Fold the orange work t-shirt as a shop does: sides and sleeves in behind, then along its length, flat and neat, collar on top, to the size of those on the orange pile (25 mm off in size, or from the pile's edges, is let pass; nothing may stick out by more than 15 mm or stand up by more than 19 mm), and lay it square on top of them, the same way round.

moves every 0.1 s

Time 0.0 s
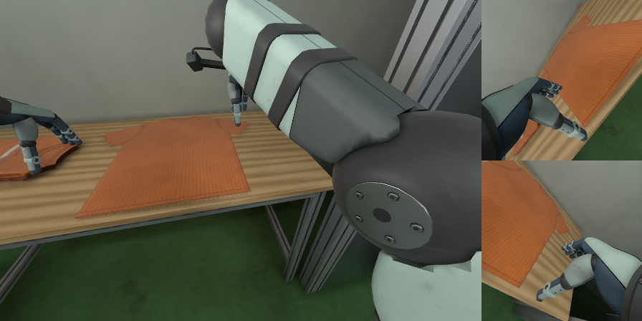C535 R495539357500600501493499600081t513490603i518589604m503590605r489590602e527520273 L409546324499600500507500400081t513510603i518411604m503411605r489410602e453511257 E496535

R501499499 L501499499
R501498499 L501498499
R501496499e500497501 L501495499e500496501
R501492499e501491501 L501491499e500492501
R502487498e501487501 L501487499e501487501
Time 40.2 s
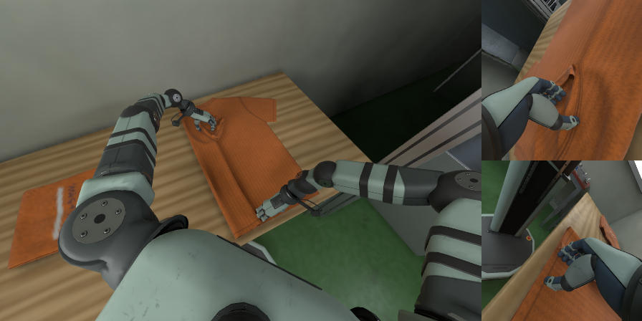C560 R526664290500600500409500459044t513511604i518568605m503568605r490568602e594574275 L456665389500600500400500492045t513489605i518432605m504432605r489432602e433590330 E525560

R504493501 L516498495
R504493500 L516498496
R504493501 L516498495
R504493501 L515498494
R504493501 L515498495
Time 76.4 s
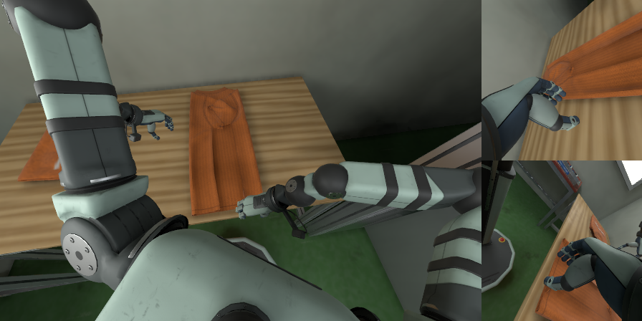C560 R508640284500600500400500499045t513511605i518568605m503568605r489568602e596568274 L428630355500600500436500423044t513489604i518432605m503433605r489433603e439529319 E525560

B463482581
B464482579
B464482578
B465483575
B468485570
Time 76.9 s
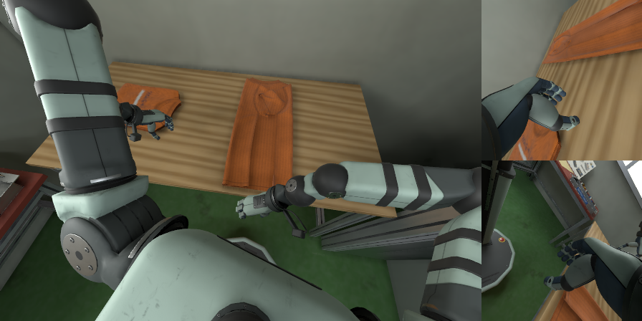C560 R508640284500600500400500499045t513511605i518568605m503568605r489568602e596568274 L428630355500600500436500423044t513489604i518432605m503433605r489433603e439529319 E525560

B470486565
B473487558
B477489551
B480491544
B484493535
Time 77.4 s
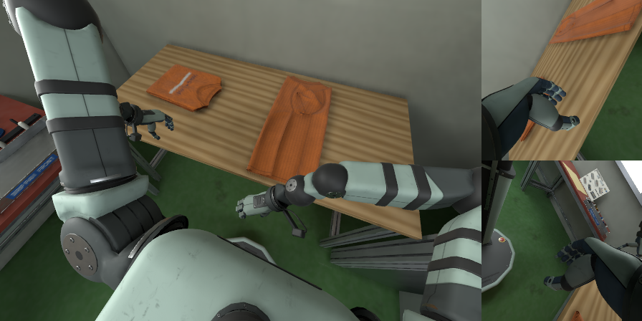C560 R508640284500600500400500499045t513511605i518568605m503568605r489568602e596568275 L428630355500600500436500423044t513489604i518432605m503433605r489433603e439529320 E525560

B488494526
B492496517
B496499508
hold
hold
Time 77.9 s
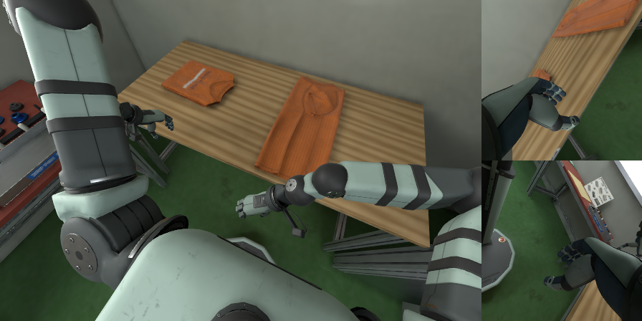C560 R508640284500600500400500499045t513511605i518568605m503568605r489568602e596568275 L427630355500600500436500423044t513489604i518432605m503433605r489433603e439529320 E525560

hold
hold
hold
hold
hold
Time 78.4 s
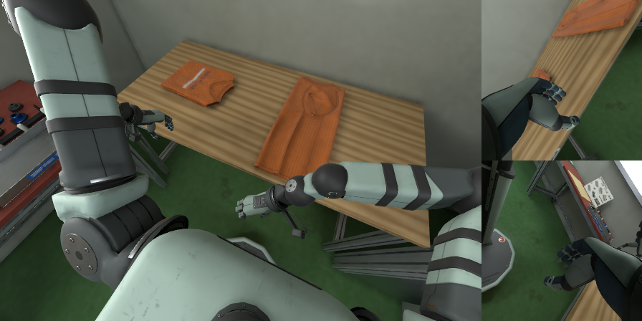C560 R508640284500600500400500499045t513511605i518568605m503568605r489568602e596568274 L427630355500600500436500423044t513489604i518432605m503433605r489433603e439529319 E525560

hold
E495498
E474492
E444482
E419474
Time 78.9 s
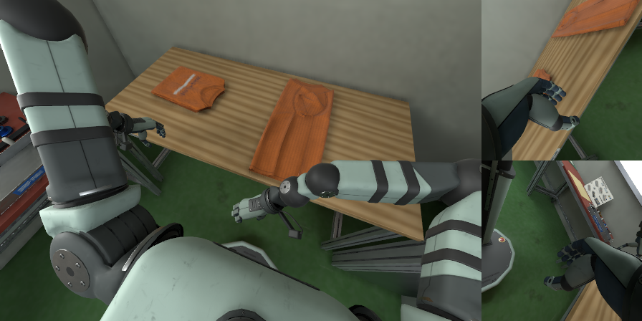C558 R503641284500600500400500490045t513511605i518568605m503568605r489568602e592568283 L416630347500600500443500418044t513489604i518432605m503433605r489433603e431529313 E520558

E412472
E429477
hold
hold
hold
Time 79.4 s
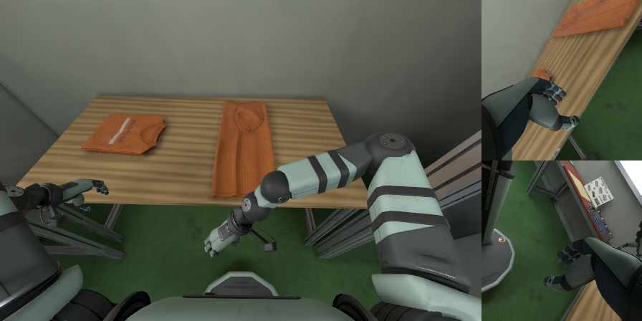C552 R487642281500600500409500458045t513511605i518568605m503568605r489568602e571570309 L384632313500600500473500404044t513489604i518432605m503433605r489432603e409531285 E501552

hold
hold
hold
hold
R506499502500503500500t500502500i500498500m500497500r500498500 L508500503t500499500r500502500
R511499505500507500500t500508499i500496500m500498500 L516502508t500492500i500504500m500502500
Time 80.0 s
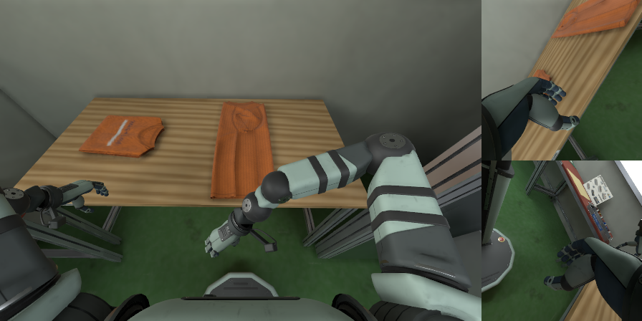C552 R488642282500600500408500460043t513512605i518567605m503567605r489567602e572570309 L386632313500600500474500403044t513489604i518432605m503433605r489433603e410531284 E500552

R516500507500510500500t500502500i500499500m500499500r500499500 L523503513t500498500i500501500
R519500509500512500500t500505500i500497500m500498500r500499500 L529503517t500495500i500503500m500502500
R521500511500514500500t500498500i500501500m500499500 L532504519t500502500i500501500
R521500512500515500500 L533505520i500501500
R522500512500516500500i500501500 L534506520i500499500
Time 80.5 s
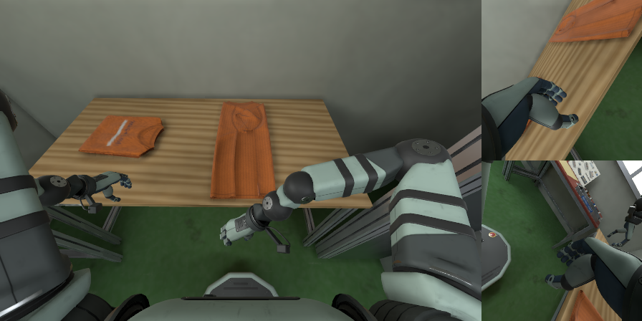C552 R496642287500600499402500481038t513514604i518565605m504565605r490566602e584570305 L399635322500600500475500403038t513486604i518435605m503435605r489434603e420531290 E500552

R523500513501516500500 L534506520
R522499512501515500500 L534505520
R522499512500516499500e525504484 L534505521
R522500512500516499500e522504484 L533505521
R522500513500515500500 L534505521
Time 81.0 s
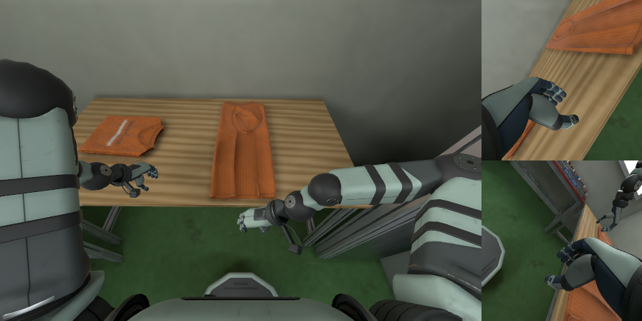C552 R508642295500600500401500511040t513513604i518565605m504565605r490566602e598571296 L417638334500600500474500403040t513487604i518434605m503435605r489434603e435532296 E500552

R522500513500515500500 L534505521
R522499512500516500500 L533505521
R522500512500516500500 L533506521
R521500512500515499500 L533506520
R521500512500515499500 L533506520
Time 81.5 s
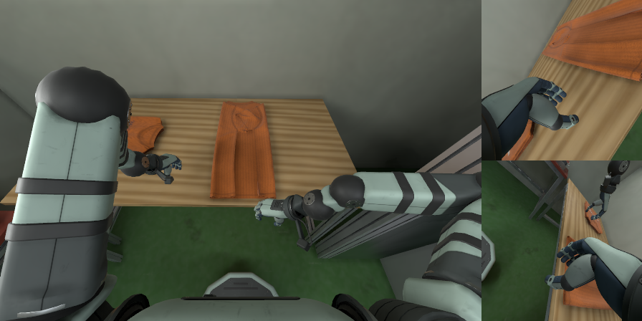C552 R520642302500600499408500540040t513513604i518565605m504565605r490566602e608570286 L435641347500600500475500403040t513487604i518434605m503435605r489434603e450535299 E500552

R521499512501515500500 L532506521500500500500
R521499512501516500500 L532506521e511505502
R521499513500516499500 L533505520e502503502
R520500513500515499500 L532505520e503505503
R520500513500515500500 L532506521e504509504
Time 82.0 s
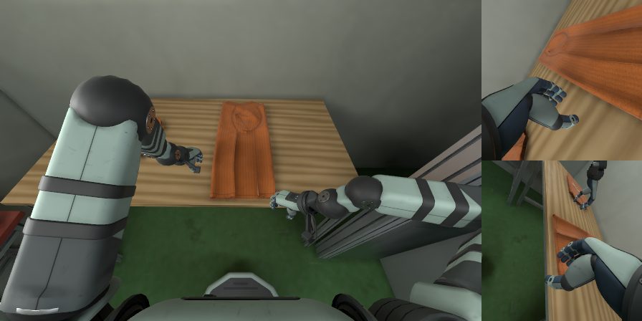C552 R533642311500600500426500567040t513513604i518565605m504565605r490566602e614571278 L455645360500600500475500403040t513487604i518434605m503435605r489434603e457538300 E500552

R521500512500516500500 L533505521e504511505
R521499512500516499500 L533505521e503513506
R521499512501515499500 L532505521e507516507
R521500513501516500500 L532506521e507518507
R520500512500516500500 L533506520e505520508
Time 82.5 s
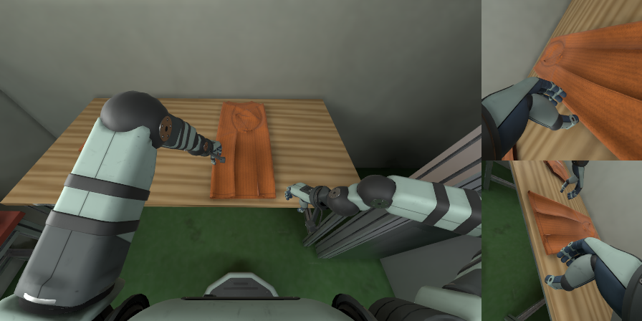C552 R544643318499600500449500586040t513513604i518565605m504565605r490566602e618571272 L473648372500600500475500403040t513487604i518434605m503435605r489434603e459545303 E500552

R520499512500515499500 L532505520e504522508
R519499512500514499500 L530505519e504523507
R517499510500513500500 L527505518
R514499508500511500500 L522503515
R511499506500509499500 L517502510
